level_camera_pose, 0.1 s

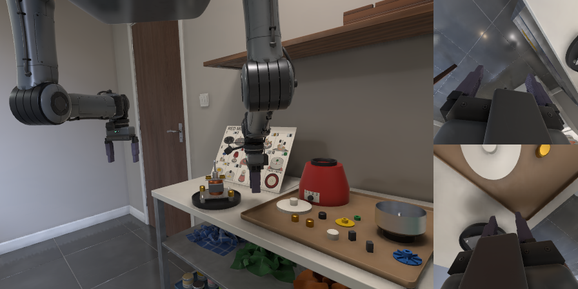R 120 277 853, 0 100 0, -1 0 -100, 41. L -367 176 958, 0 100 0, 98 0 -20, 94. Base. Camera 365, -1 14 99, 100 5 0
R530569463500600500499500400041 L408544489500600500598500480094 B500500500

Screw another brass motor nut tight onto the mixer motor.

R538570457499600500539500408041
